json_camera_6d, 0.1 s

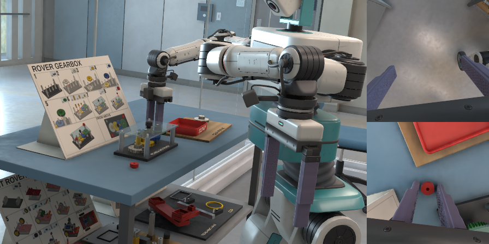R -106 34 1891, -8 97 23, 64 23 -73, 34. L 182 150 973, -8 97 23, -26 -24 93, 128. Base. Camera 1351, 8 -97 -23
{"right": {"position": [-0.106, 0.034, 1.891], "rotation": [0.764, -0.089, 0.639, 0.641, 0.225, -0.734], "gripper": 0.034}, "left": {"position": [0.182, 0.150, 0.973], "rotation": [-0.962, -0.011, -0.273, -0.262, -0.245, 0.933], "gripper": 0.128}, "base": [0.000, 0.000, 0.000]}

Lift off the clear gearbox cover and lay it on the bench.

{"right": {"position": [-0.103, 0.002, 1.881], "rotation": [0.747, -0.095, 0.658, 0.661, 0.223, -0.717], "gripper": 0.034}, "left": {"position": [0.182, 0.150, 0.973], "rotation": [-0.962, -0.012, -0.273, -0.262, -0.245, 0.933], "gripper": 0.128}, "base": [0.000, 0.000, 0.000]}
